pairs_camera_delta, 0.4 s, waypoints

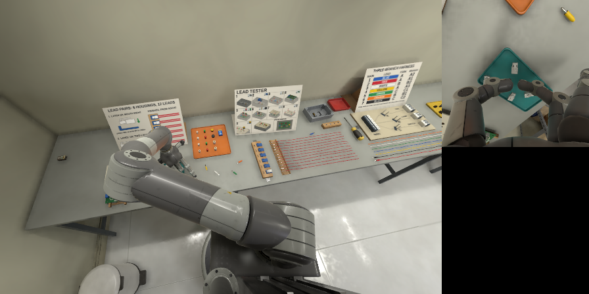R -255 113 1018, 5 57 82, 73 54 -42, 7, tips 0 -16 158, 30 124 157, 0 14 160, -30 124 157. Base. Camera 988, 0 -53 -85

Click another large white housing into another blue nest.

position x=+6 y=+21 z=+40 rotation rx=+0.4 ry=+0.6 rz=+0.7 thumb thumb_x=+0 thumb_y=+0 thumb_z=+1 index index_x=+0 index_y=+1 index_z=+0 middle middle_x=+0 middle_y=+0 middle_z=+0 ring ring_x=+0 ring_y=+0 ring_z=+0 | base forward=+0 left=+0 turn_left=+0.0
